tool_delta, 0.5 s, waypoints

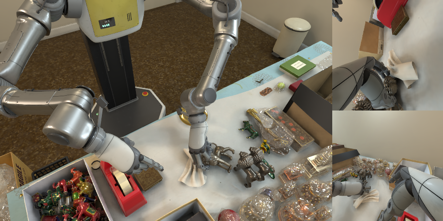R -57 555 302, 41 82 40, 69 0 -72, 72, tips 9 -10 133, 16 109 135, 7 47 80, -10 43 72. L 156 737 389, 54 82 -20, 36 0 93, 61, tips 12 -13 134, 25 -89 135, 6 -90 135, -11 -43 72. Camera 768, 0 76 64, 100 0 0

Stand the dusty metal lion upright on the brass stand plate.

R499500500500500500501t500500500i500503499m500500500r500500501 L500500505500500500491t501495500i500505500m500504500r500500499
